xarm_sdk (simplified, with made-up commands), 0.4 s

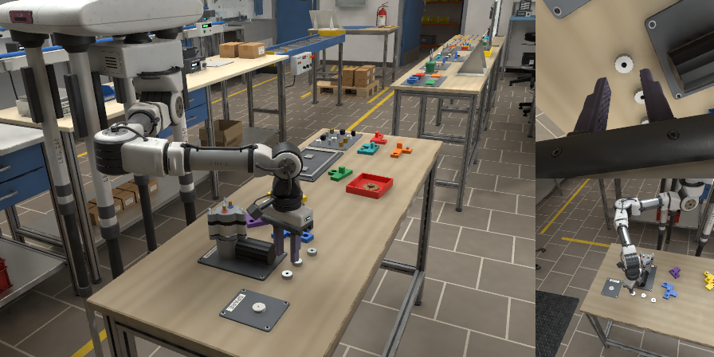R 753 -84 68, -2 0 -100, -100 2 2, 33. Base. Camera 1315 -788 628, -60 70 -39, 76 64 -4
arm.set_servo_cartesian([752.5, -84.0, 68.1, 179.1, -0.2, -91.4])
arm.set_gripper_position(256)
base.move(0.0, 0.0, 0.0)

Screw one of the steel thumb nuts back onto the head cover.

arm.set_servo_cartesian([751.9, -84.6, 62.5, 179.4, -0.3, -91.6])
base.move(0.0, -0.1, 0.0)
